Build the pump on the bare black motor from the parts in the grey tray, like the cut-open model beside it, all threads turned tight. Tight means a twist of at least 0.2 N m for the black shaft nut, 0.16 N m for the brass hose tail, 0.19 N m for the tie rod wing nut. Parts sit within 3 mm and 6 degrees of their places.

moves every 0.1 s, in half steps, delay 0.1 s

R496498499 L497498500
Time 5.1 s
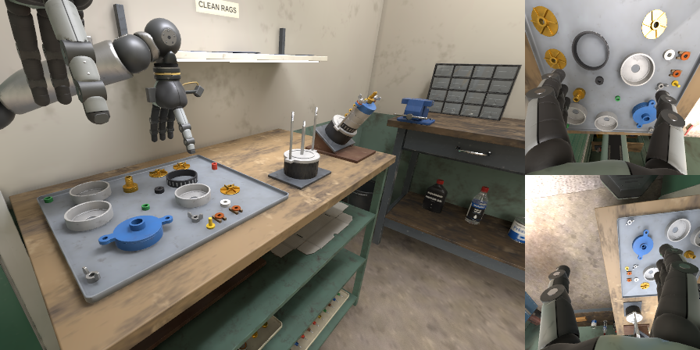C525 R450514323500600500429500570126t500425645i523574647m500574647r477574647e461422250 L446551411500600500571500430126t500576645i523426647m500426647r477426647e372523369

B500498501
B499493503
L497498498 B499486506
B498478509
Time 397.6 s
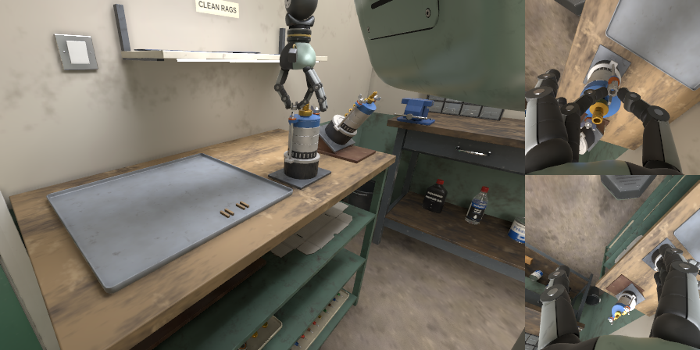C525 R599499401500600500400500497126t500425645i523574647m500574647r477574647e659407358 L523529431500600500405500531012t500516645i523420645m500486646r477421645e472433383

L497498498
hold
hold
hold
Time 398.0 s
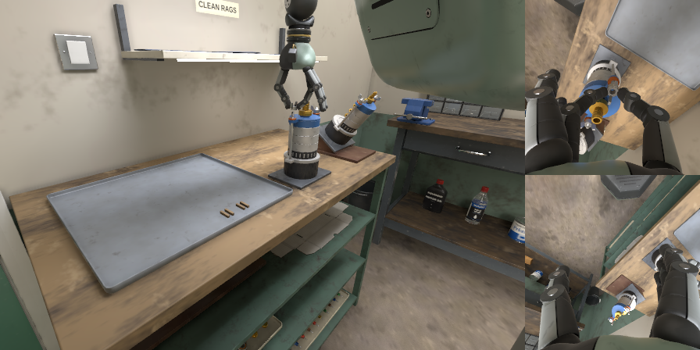C525 R599499401500600500400500497126t500425645i523574647m500574647r477574647e659407358 L523529432500600500405500531012t500516645i523420645m500486646r477421645e472433383

hold
L500500500
L499502502
L499504502
L499506502
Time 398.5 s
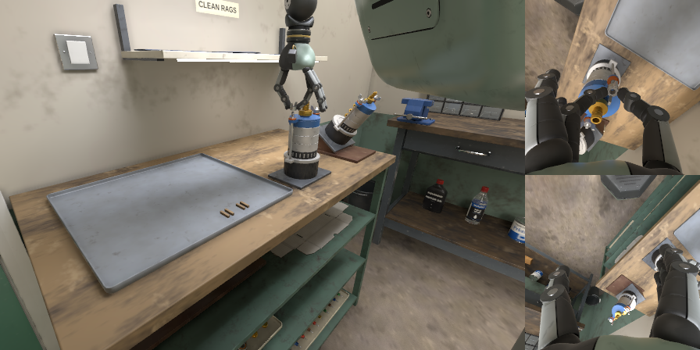C525 R599499401500600500400500497126t500425645i523574647m500574647r477574647e659407358 L523529432500600500405500531012t500516645i523420645m500486646r477421645e472433383

L498508499
L500508497
L500508497
L500508497
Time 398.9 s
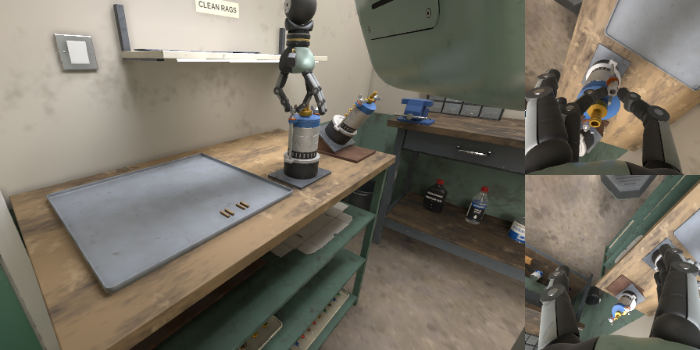C525 R599499401500600500400500497126t500425645i523574647m500574647r477574647e659407358 L523531432500600500405500531012t500516645i523420645m500486646r477421645e472435384

L500508497
L500508497
L500506497
hold
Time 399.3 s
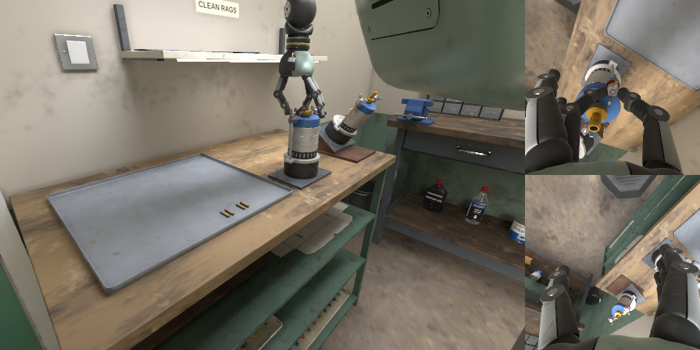C525 R599499401500600500400500497126t500425645i523574647m500574647r477574647e659407358 L523534432500600500405500531012t500516645i523420645m500486646r477421645e472436384

Lt500495498m500507498
Lt500496499i500497498m500505499r500497498
Li500494496r500493496
Lt500498499i500496498m500503499r500496498
Lt500499500i500501501m500501500r500501501
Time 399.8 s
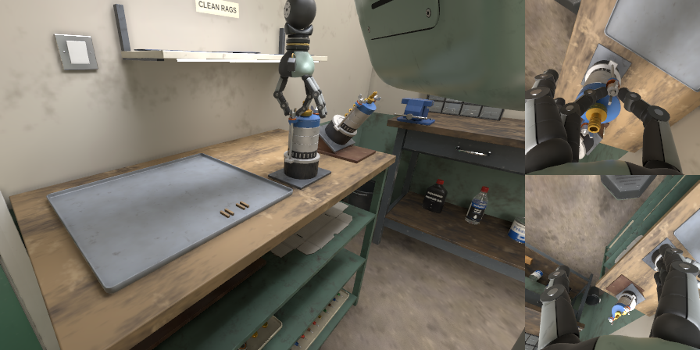C525 R599499401500600500400500497126t500425645i523574647m500574647r477574647e659407358 L523534432500600500405500531013t500517645i523417642m500486647r477417643e472436384

Lt500500499i500504503m500500499r500505503
Lt500501500m500499500
hold
Lt500501500i500501500m500499500r500501500
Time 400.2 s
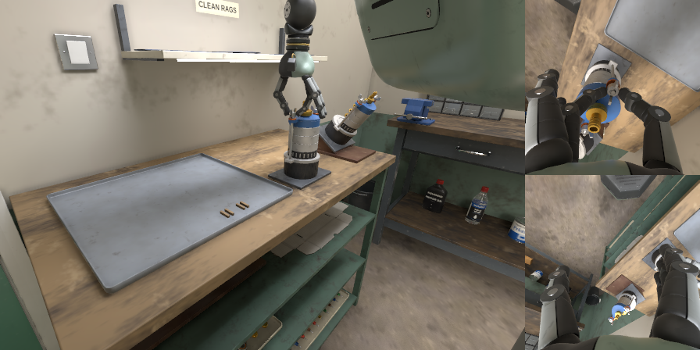C525 R599499401500600500400500497126t500425645i523574647m500574647r477574647e659407358 L523534433500600500405500531016t500518645i523420645m500485647r477420645e472436384

Lt500504500m500496500
Lt500509500i500490494m500492500r500489494
Lt500511500i500484490m500489500r500486492
Lt500508500i500482488r500486492
Li500487491r500489492
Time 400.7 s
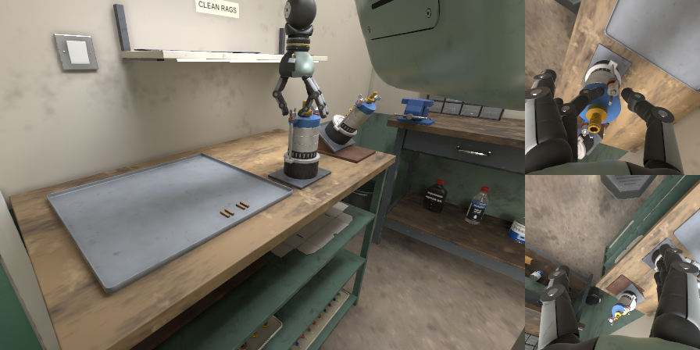C525 R599499401500600500400500497126t500425645i523574647m500574647r477574647e659407358 L523534433500600500405500531028t500524645i523413641m500479647r477413641e472436384

Li500491493r500491493
Li500495496r500493494
Li500498498r500492493
Li500497497
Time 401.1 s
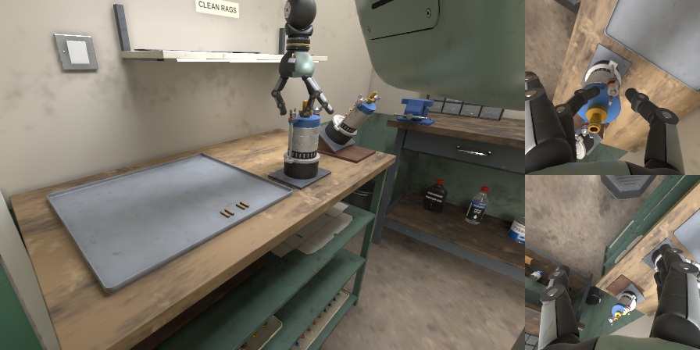C525 R599499401500600500400500497126t500425645i523574647m500574647r477574647e659407358 L523534433500600500405500531038t500529645i523400631m500473647r477403634e472436384

L498496499r500496496
L493494493r500497497
L482492477
L471490472r500497498
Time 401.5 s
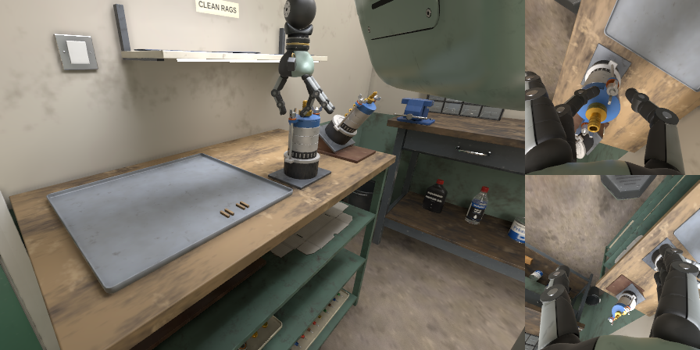C525 R599499401500600500400500497126t500425645i523574647m500574647r477574647e659407358 L522533432500600500405500531038t500529645i523400631m500473647r477400632e472436384

L459490486
L456492503
L463496521
L475500532
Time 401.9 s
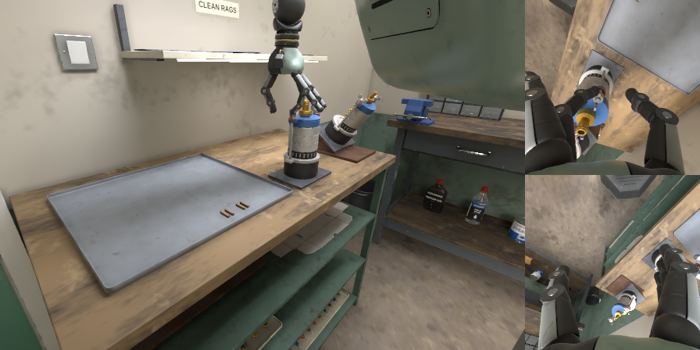C525 R599499401500600500400500497126t500425645i523574647m500574647r477574647e659407358 L515532430500600500405500531039t500529645i523400631m500472647r477398630e464435381

L495500535
L513498534m500503499e540500516
L527498524
L536498508m500502500
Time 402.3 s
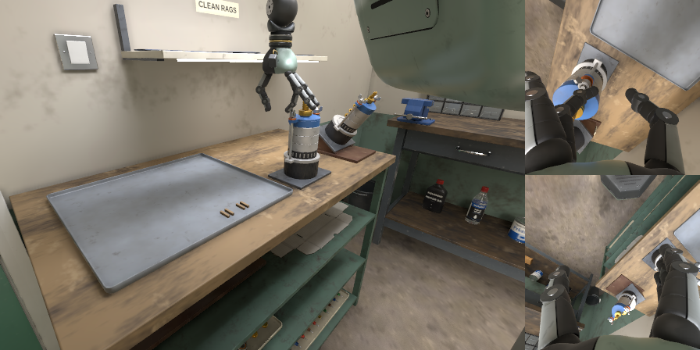C525 R599499401500600500400500497126t500425645i523574647m500574647r477574647e659407358 L513532437500600500405500532039t500529645i523400631m500473647r477398629e468435383

L537500489
L530500477m500498501
L518500464m500497501
L500500458m500496501
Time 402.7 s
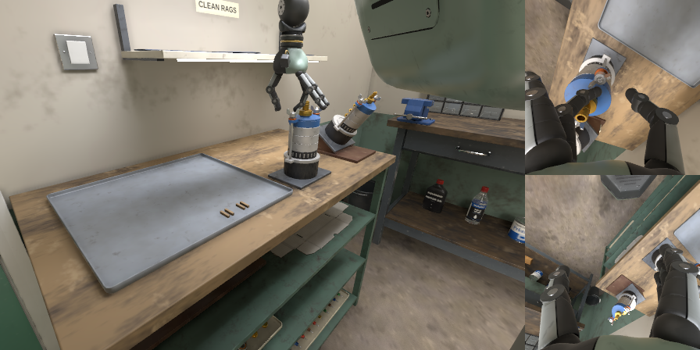C525 R599499401500600500400500497126t500425645i523574647m500574647r477574647e659407358 L520532437500600500405500531035t500529645i523400631m500476646r477398629e473435384

L482498463
L471498472m500497500
L464498489
L462500505
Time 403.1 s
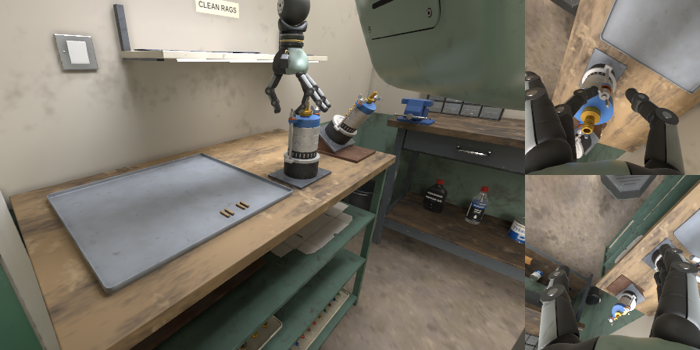C525 R599499401500600500400500497126t500425645i523574647m500574647r477574647e659407358 L518532430500600500405500531040t500529645i523400631m500471647r477398629e466435382

L470500523
L483500532m500503500
L500500534m500504500
L517498531m500505500
